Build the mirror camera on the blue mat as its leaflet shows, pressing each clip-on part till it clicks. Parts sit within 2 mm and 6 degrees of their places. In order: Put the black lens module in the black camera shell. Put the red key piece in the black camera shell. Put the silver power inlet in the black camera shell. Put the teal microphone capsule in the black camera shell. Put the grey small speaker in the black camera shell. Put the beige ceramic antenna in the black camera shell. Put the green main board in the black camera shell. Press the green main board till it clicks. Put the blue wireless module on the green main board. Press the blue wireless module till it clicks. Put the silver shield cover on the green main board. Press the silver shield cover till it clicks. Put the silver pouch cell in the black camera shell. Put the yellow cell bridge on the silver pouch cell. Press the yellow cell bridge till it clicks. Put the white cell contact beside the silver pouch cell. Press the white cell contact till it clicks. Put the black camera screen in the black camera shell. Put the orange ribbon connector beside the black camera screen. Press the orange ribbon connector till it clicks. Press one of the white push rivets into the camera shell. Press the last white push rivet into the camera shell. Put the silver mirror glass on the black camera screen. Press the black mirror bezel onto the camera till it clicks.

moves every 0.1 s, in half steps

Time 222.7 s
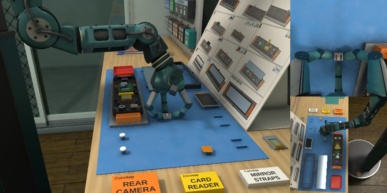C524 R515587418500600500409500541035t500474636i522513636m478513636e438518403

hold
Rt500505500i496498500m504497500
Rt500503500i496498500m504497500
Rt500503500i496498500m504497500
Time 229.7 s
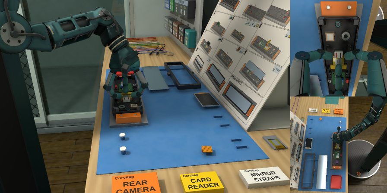C524 R484578435500600499408501539033t500475636i522512636m479512636e422519395

R500500500500494500500
R501500498500488500500t500505500i496498500m504498500
R501500498500484500500t500503500i496498500m504497500
R500500496500480500500t500503500i496498500m504498500
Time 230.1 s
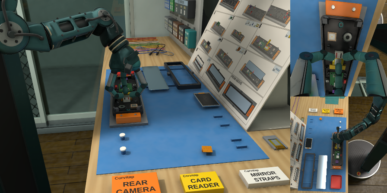C524 R484578435500600499405501530021t500481637i517510636m484509637e421519394

R500500496502474501500t500503500i496498500m504498500
R500500496502470501500t500504500i496498500m504497500
R500500496501466498500t500504500i496498500m504497500
R500500496501466498500t500504500i496498500m504497500
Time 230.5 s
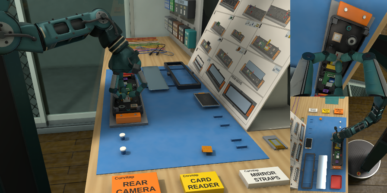C524 R484579434500600500400500506011t500486637i512507636m489507637e418518392

R500500496500466500500t500504500i496498500m504497500
R500500496500470500500t500505500i496498500m505497500
R500500496502472501500t500505500i496498500m505497500
R500500496502476501500t500505500i496498500m505497500
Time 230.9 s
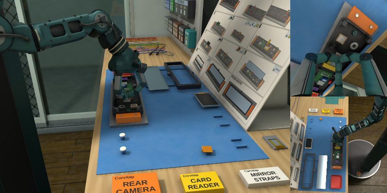C524 R484579433500600500401500486001t500491637i508505636m493504637e415518390

R502498497501480498500t500505500i496497500
R501500498501482498500t500502498i498499498m503498497
R498502499500486500500t500504497i496498497m505497496
R498506499i496497497m506497496
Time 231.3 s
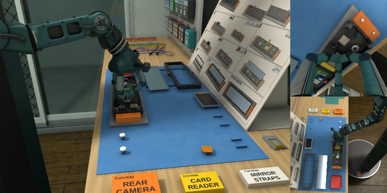C524 R484579433500600500404500472000t500492638i507504637m493504638e413518390

R500510500500498500500
R500512500
R500512500
R500516500t500507496i493496495m508495494
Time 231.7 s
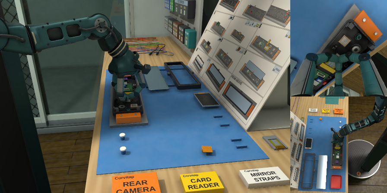C524 R484580433501600500404501471000t500492637i507504637m494504637e413518390

R500522500t500509494i490494492m511493491
R499524497
R499524497
R499526497
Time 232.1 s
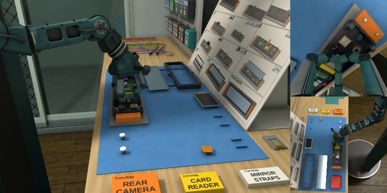C524 R484581433502600501404502471000t500493635i506504635m494503636e413518390

R499526497498500503500
Rt500507497m511494494
Ri491495495
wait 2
R499514497t500505498i493496496m509495495
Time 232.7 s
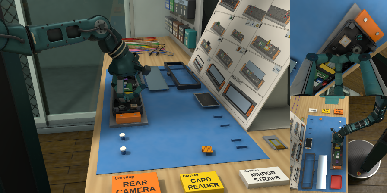C524 R484581433501600501404501471000t500494635i507504635m494503635e413518390

R499502497t500498500i500500499m501500499
R499484497t500489501i508505500m492505500
R498464499t500487501i511506501m489507500
R498456499
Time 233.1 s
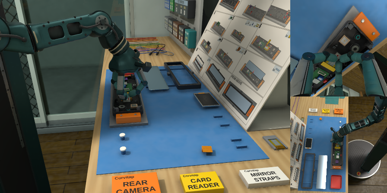C524 R485577433500600500404500471012t500484636i512507635m488507636e413518390

R498464499
R500476500
R503486502
R502494501
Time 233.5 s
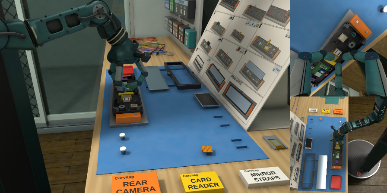C524 R484571433500600500404500471024t500480637i517510637m483510636e413518390

hold
hold
hold
hold
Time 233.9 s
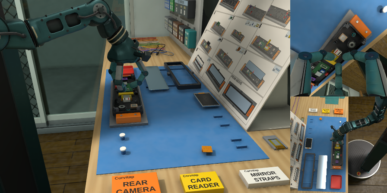C524 R484571433500600500404500471024t500480637i518510637m483510636e413518390

Rt500497502i502501502m498501502
Rt500484512i514508512m486508512
Rt500464517i534520518m466520518
Rt500450513i547527513m452527513
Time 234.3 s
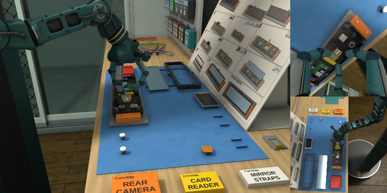C524 R484571433500600500404500471057t500463649i532518649m469518649e413518390

Rt500455504i541524504m458524504
Rt500471499
Rt500487498
Ri503502499
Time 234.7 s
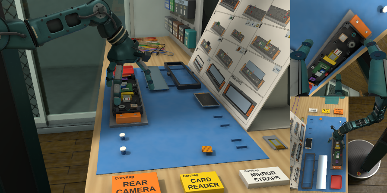C524 R484571433500600500404500471148t500417653i572542653m428542653e413518390

hold
R504498500t500510500i496498500m505497500
R511494502t500513500i491495500m510494500
R523494505500504500500t500511499i491495499
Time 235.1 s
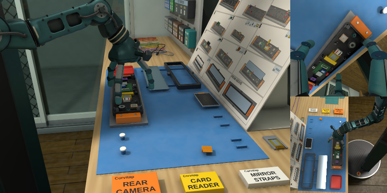C524 R485570433500600500404500471138t500425653i568539653m433539653e414518391

R538496507500506500500t500507499i492495499m509495499
R556496509501506498500t500505499i492495499m509495499
R571496511501508498500t500504500i490494500m509495500
R583496514499510497500t500505500i490494500m510494500
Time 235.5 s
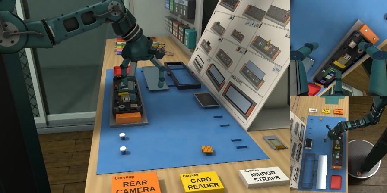C524 R497569435501600501403501476115t500433652i557533652m444532652e423519397

R591498517499510497500t500507500i489494500m511494500
R595496517499508497500t500508500i490494500m510494500
R596496515501506498500t500508500i496498500m504497500
R595496514502506497500t500508500i496498500m503498500
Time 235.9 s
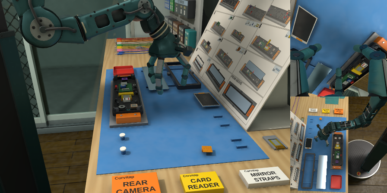C524 R518569438501600500402501483092t500442652i545526652m455526652e440518406

R592496515500506496500t500508500i498499500
R585496515499506497500t500499501i494497500m506497500
R579496514499504497500t500501500i499500500m501500500
R566500511500504496500t500503500i498499500m502499500
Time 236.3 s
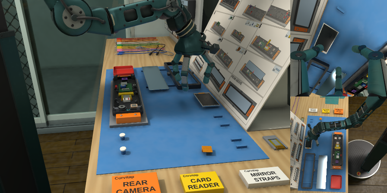C524 R537568441503600500401503487084t500446653i542524653m458524652e457512412

R554506508t500509499i493496499m507496499
R536514506501502498500t500502500i501501500m498501500
R518522504
R506524501
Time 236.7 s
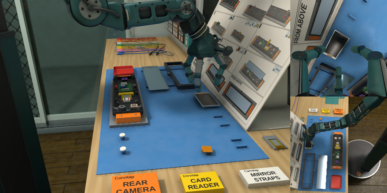C524 R545570443504600501401504488078t500451652i540523652m460523652e465508415

R501520498
R500510500
R500504500
hold
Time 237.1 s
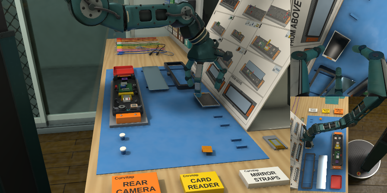C524 R546574443504600501401504488084t500450652i543525652m456525652e465507415

hold
R500506500
R500514500
R501522498
